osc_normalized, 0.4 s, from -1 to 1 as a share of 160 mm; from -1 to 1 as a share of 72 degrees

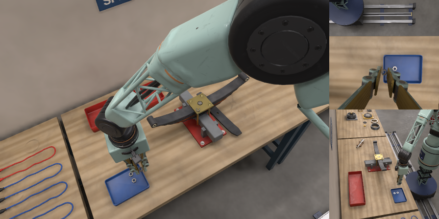R 633 512 119, -1 -2 -100, 14 99 -2, 18. Base. Camera 224 538 960, 57 -23 -79, -48 -87 -9

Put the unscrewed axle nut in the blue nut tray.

[-0.105, 0.234, -0.281, -0.001, -0.001, 0.092, 1.00, 0.000, 0.000, 0.000]
